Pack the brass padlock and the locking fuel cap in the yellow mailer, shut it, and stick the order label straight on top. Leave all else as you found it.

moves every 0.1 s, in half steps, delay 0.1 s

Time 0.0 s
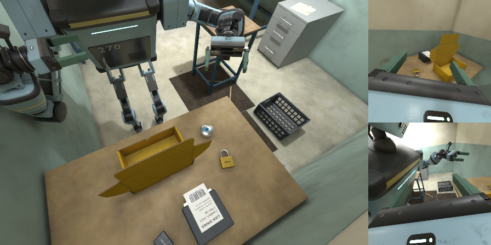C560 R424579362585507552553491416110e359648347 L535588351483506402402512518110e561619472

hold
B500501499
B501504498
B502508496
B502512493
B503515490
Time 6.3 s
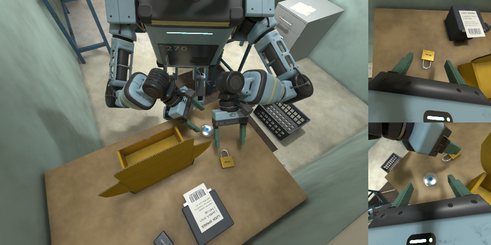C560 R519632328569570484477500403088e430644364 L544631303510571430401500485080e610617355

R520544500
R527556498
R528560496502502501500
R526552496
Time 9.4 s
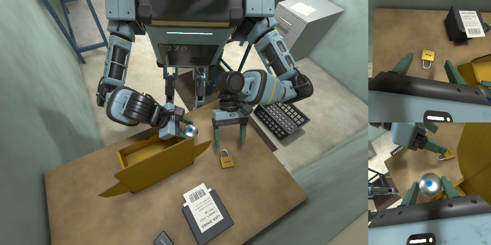C560 R507630314570571506508501400057e426635358 L544631303510571430401500485080e610617355

R432488456498474499500
R446494464497480501500
R461496475499486502500e482466486
R478498484500492500500e484474491
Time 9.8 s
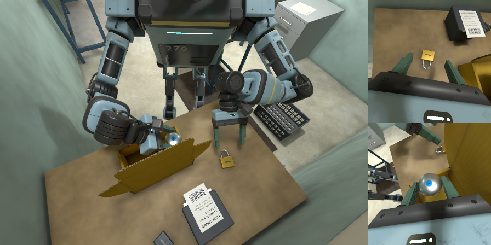C560 R494628305568571518525500403057e422626353 L544631303510571430401500485080e610617355

R489500491
hold
hold
hold
hold
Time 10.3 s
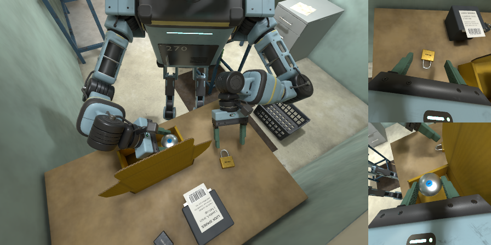C560 R491628304568571520527500404057e420623352 L544631303510571430401500485080e610617355

hold
R500510500500498500500 L500510494
R498526499 L503524488e504494502
R497552497 L505544478e513484501
R494568493 L506556470e513482501
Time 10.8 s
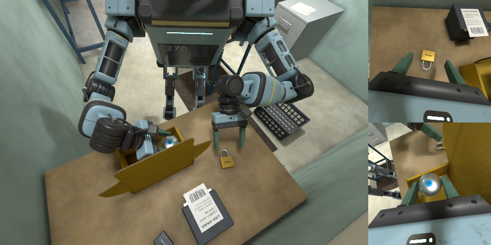C560 R491632304568570520528500404057e420624353 L544635301511571430401500485080e610617356

R496572494499498502500 L506558470500500500500e506496502
R496566494 L504552474e500508504
R498552499 L505544478
R498536499 L503534482498500499500
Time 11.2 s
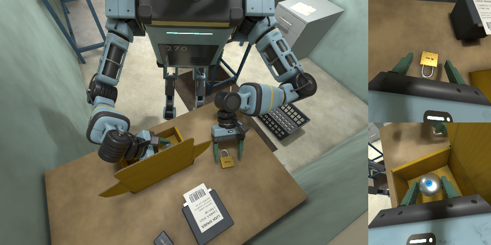C560 R490647303567571521529500404057e420630356 L545647294511571430401500485080e612616356

R498522499 L501524487
R500512500 L500516494500500500500
R500506500
R500502500 L501502498
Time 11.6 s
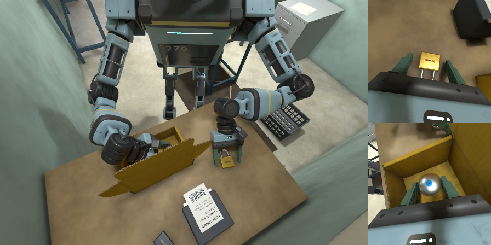C560 R490651303567571520529500404057e420632357 L545652292511570430401500485080e612618357

hold
L500500500
R500498500500500500516 L499500502500500500460
L500500500500500500460
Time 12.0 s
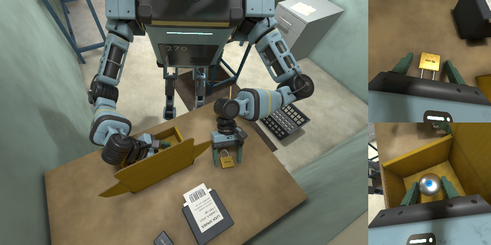C560 R490652303567571520529500404057e420632357 L546652292511570430401500485080e612618357

L500500500500500500460
L501500498500500500460
R500498500 L501500498500500500460
R500488500 L501500498500500500490
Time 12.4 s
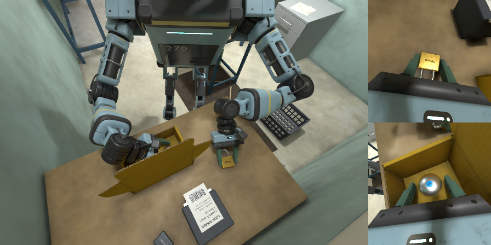C560 R490651303567571520529500404073e420632357 L546652292511570430401500485050e612618357

R500474500 L501500498500500500490
R499452502 L500500500500500500490
R497432501 L500498500
R486420496499500502500 L499488502
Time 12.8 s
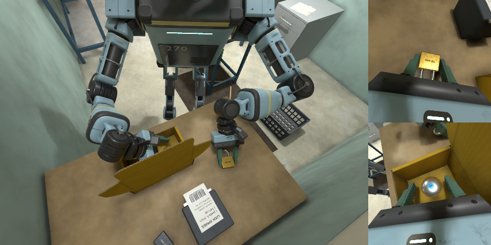C560 R490643303567571520529500404073e420629356 L546652291511570430401500485049e612618357

R470416488498504504500 L498474504
R447424476500510504500 L488458508498504499500
R428438466500514506500e461444490 L472448516500512500500
R415444460500516506500 L445446527500522500500
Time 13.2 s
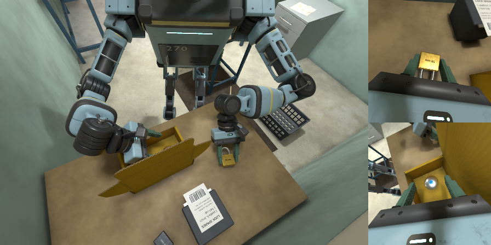C560 R482627299566573517524501403073e417620352 L544646293509570430401500487049e612617356

R412446457499516508500e460436496 L423448535500530500500e477478477
R415446454499516508500e466430494 L410454538500536500500e470478474
R416444452499516508500 L406456534500538500500e463480474
R418448448499516508500 L400460526500538500500e455482473
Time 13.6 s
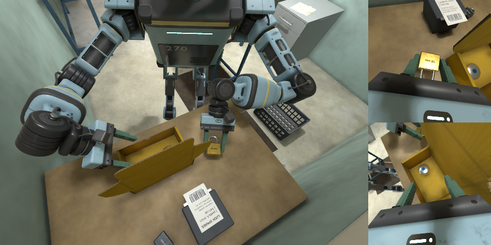C560 R463615289563577508512501401073e408606351 L527635300493571429401501510049e607612351

R424450442499518508500 L398462516499538502500e448484474
R434460440499516508500 L398472501499538502500e447484476
R446470438497512507500 L400480486500536500500
R460480446498510506500 L400486474500536500500
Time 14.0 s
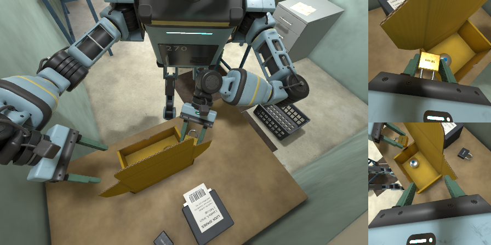C560 R447605277559580501500501400073e409591348 L505628303474571434408501538049e596609346

R472488458498508504500 L401492463499538502500
R485494474498506504500 L404496456499538502500
R494498489 L409498453499538502500
L415498454499534502500
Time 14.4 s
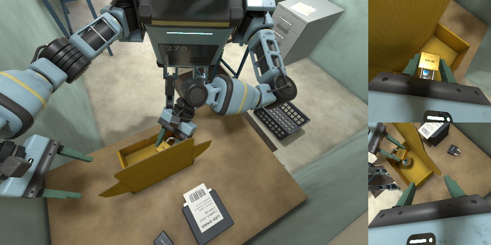C560 R441602269557582497495500400073e419578344 L484627295456571445422501562049e582606342

L425498456499530502500
L441498465500524500500
L459500474500518500500
L476500484499512502500
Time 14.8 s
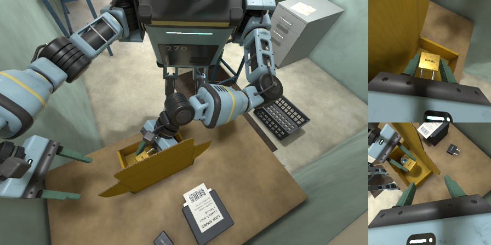C560 R441602269557582497495500400073e419577344 L468627287446571455437501578049e569604341

L490500492
hold
R500498500 L500498500500500500500
hold
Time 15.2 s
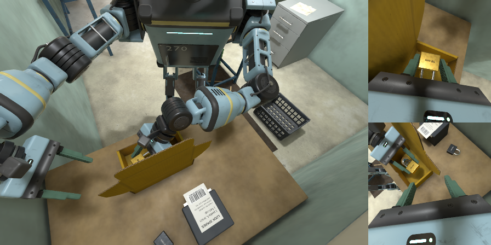C560 R441602269557582497495500400073e419577344 L466627285444571457440500580049e566603341

hold
R504508500502500501506 L500512500
R510516498502502501500 L500528500
R519530497 L503552499
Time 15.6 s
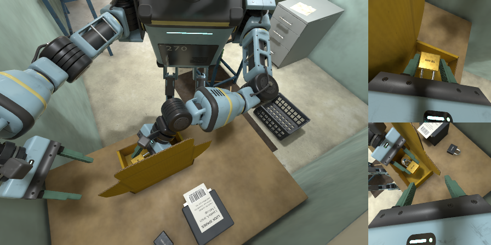C560 R442603269557582497495500400079e420577344 L466629285444571457440500580049e565604341

R525540497500502500500 L501568498500502500500
R529542497 L501572498
R529538497 L500562500
R522528500 L502550501
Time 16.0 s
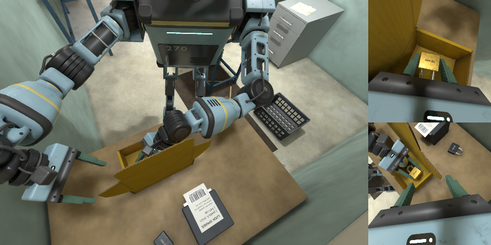C560 R447611268557582497494500400079e418585344 L466643284443571458441500580049e565611342

R513518501 L499536502
R504508500 L500520500e499504502
L500512500e502500501
L502504501e503500499
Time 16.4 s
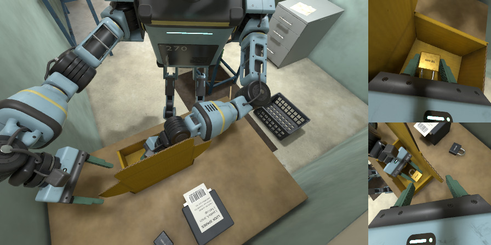C560 R449615268557582497494500400079e418589344 L466650284443571458441500581049e565614344

hold
hold
hold
R500500500500500500460 L500500500500500500515
R500500500500500500460
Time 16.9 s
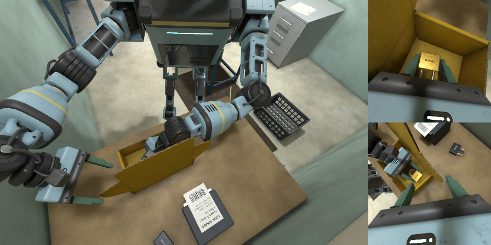C560 R450615268557582497494500400079e418589344 L466651284443571458441500580049e565614344

R500500500500500500460
R500500500500500500460
R500500500500500500460
R502500501500500500465
